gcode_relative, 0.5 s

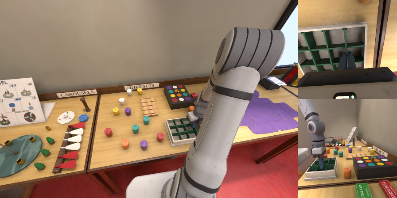R 400 -197 51, 0 0 -100, 2 -100 0, 3. Base. Camera 5 139 705, 71 -10 -69, -14 -99 0

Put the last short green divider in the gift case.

G91 G1 X0.0 Y0.0 Z-11.0 A0.0 B0.0 C0.0 S0.1
